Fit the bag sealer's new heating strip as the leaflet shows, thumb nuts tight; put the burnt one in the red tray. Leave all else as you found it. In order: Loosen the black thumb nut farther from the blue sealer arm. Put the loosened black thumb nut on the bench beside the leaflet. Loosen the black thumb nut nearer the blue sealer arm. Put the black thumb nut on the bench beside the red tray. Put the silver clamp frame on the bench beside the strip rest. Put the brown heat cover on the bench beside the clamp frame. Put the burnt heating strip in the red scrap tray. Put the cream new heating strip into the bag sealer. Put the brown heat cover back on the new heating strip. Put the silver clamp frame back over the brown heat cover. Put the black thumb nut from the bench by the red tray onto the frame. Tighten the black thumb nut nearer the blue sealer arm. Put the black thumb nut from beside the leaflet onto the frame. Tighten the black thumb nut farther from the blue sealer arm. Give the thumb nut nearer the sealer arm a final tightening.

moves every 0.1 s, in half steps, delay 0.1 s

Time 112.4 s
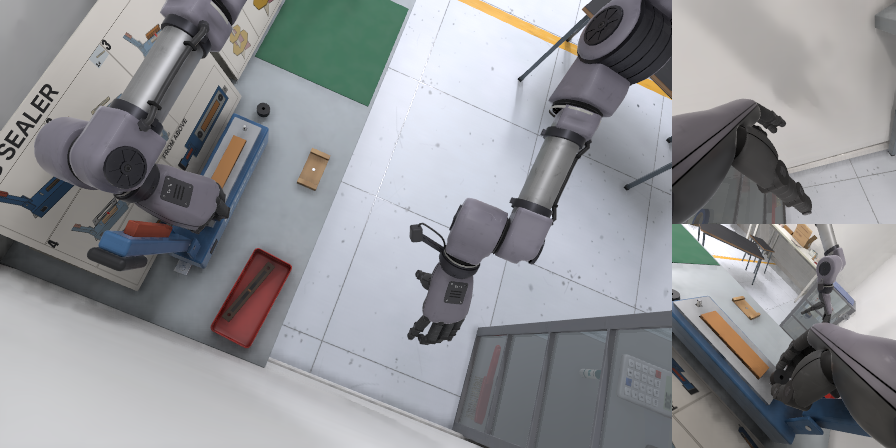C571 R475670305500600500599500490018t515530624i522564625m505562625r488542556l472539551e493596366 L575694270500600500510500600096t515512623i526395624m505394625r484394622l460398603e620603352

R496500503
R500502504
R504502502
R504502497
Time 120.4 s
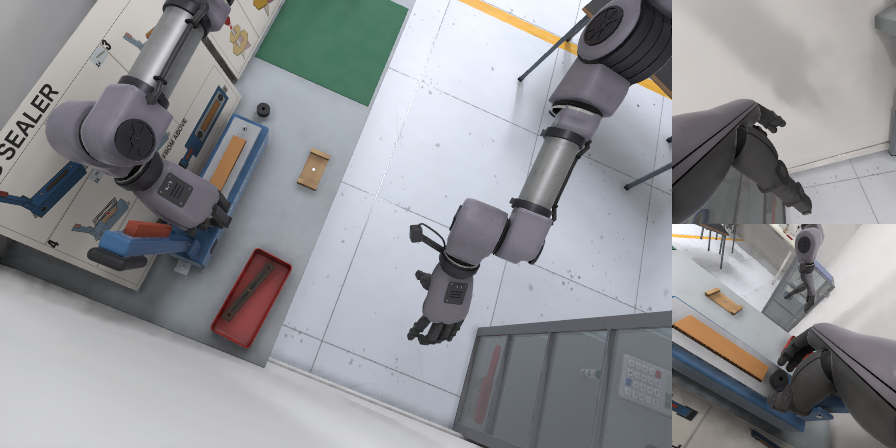C571 R475672305500600500593500464039t515519625i523574625m505573625r489540566l473537559e491600376 L575694270500600500510500600096t515512623i526395624m505394625r484394622l460398603e620603352

R536500508t500501500
R542500507
R539500498
R534500484t501506499
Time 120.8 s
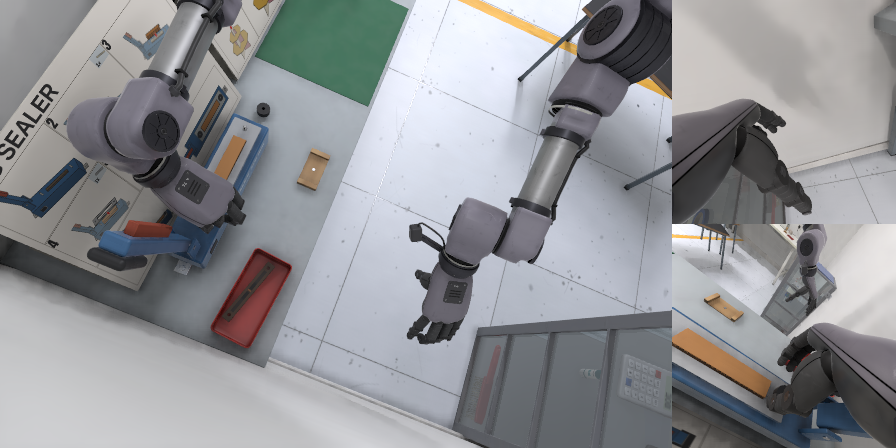C571 R480672307499600500593501464043t514515625i523574625m505573625r489540566l473537559e492603381 L575694270500600500510500600096t515512623i526395624m505394625r484394622l460398603e620603352

R529500472t500507499
R512498461t498508499
R493498458t496506499
R475498471t495502499
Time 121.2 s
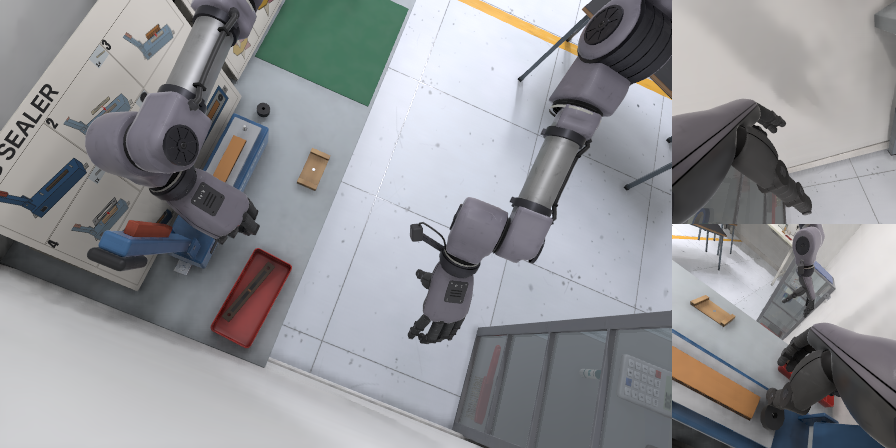C571 R486672303500600500593500464036t519522624i523574625m505573625r489540566l473537559e496604378 L575694271500600500510500600096t515512623i526395624m505394625r484394622l460398603e620603352

R466498487t498498500
R466500504t499496501
R469500515t501494501
R472500526t502492502
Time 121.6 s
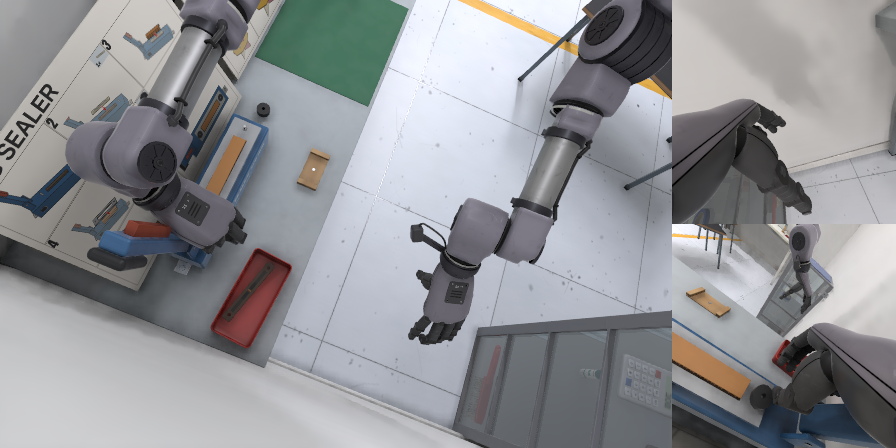C571 R481672299500600499593500464031t513527623i523574625m505573625r489540566l473537559e495601371 L576694270500600500510500600096t515512623i526395624m505394625r484394622l460398603e620603352

R481500535t504489502
R499500540t506488502
R520504538t508493501
R534504518
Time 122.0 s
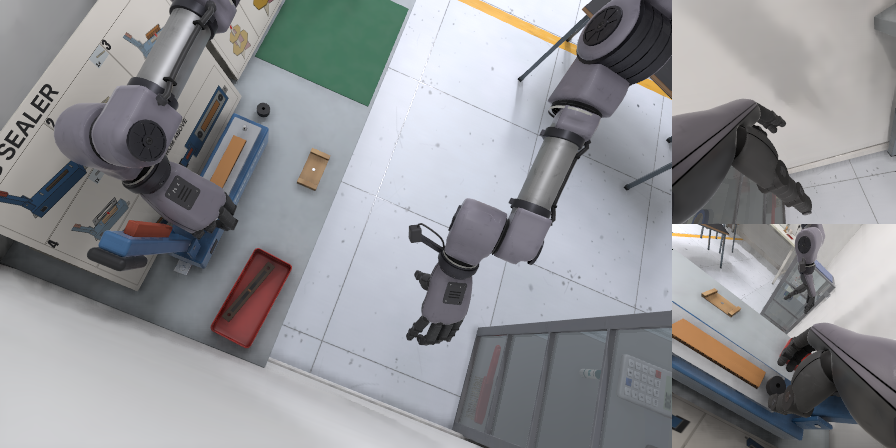C571 R478672305499600500593500464043t515516625i523574625m505573625r489540566l473537559e492602377 L575694270500600500510500600096t515512623i526395624m505394625r484394622l460398603e620603352

R533500497t502502500
R529500484t499504499
R525500475t497506499
R513498464t496508499
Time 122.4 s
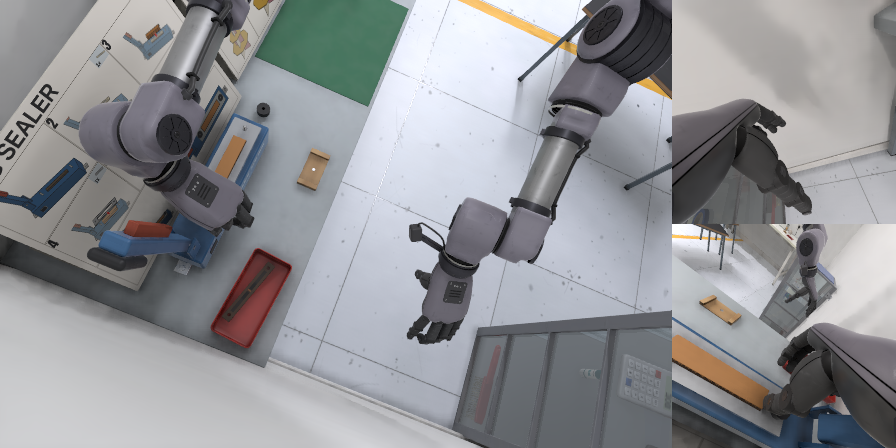C571 R484672305500600500593500464045t519514625i523574625m505573625r489540566l473537559e494604381 L575694271500600500510500600096t515512623i526395624m505394625r484394622l460398603e620603352

R498498458t494509499
R479498464t491508499
R462498482t491501500
R463500505t498498500
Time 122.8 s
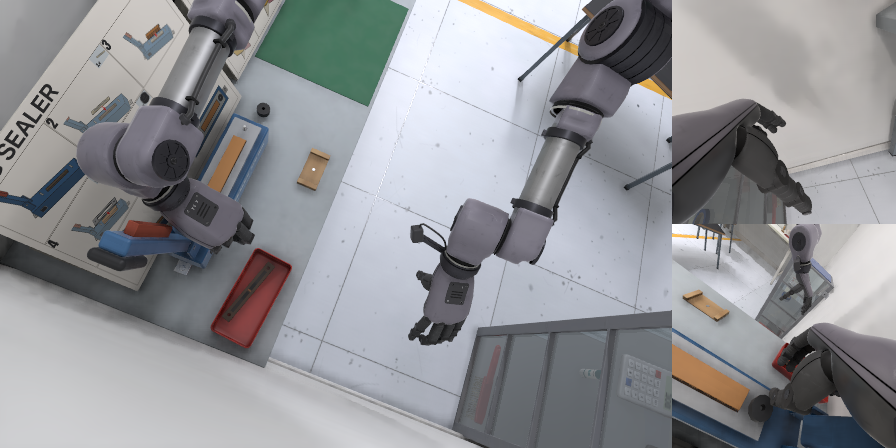C571 R483672298500600500593500464034t514524624i523574625m505573625r489540566l473537559e496602373 L575694270500600500510500600096t515512623i526395624m505394625r484394622l460398603e620603352

R470500518t500496501
R478498524t503494501
R487498534t504492501
R503502538t506493501
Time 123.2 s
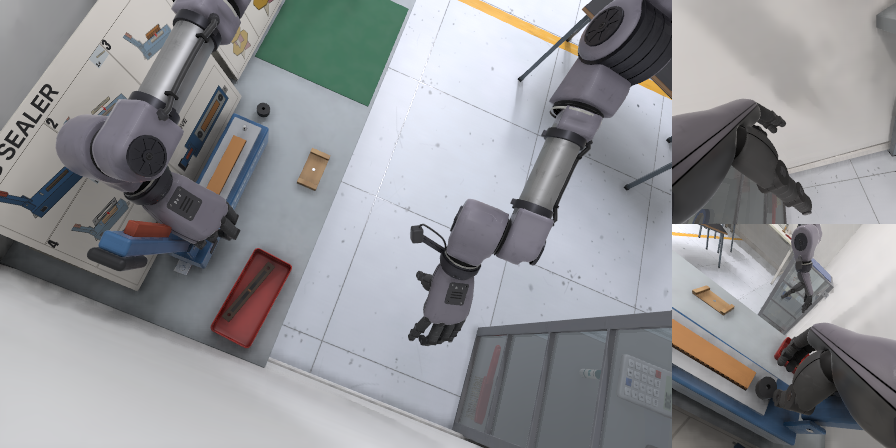C571 R478672301500600499593500465036t510523624i523574625m505573625r489540566l473537559e494600372 L575694270500600500510500600096t515512623i526395624m505394625r484394622l460398603e620603352

R523504533t507497501
R534504516t506501501
R534500500
R531500485t501504500
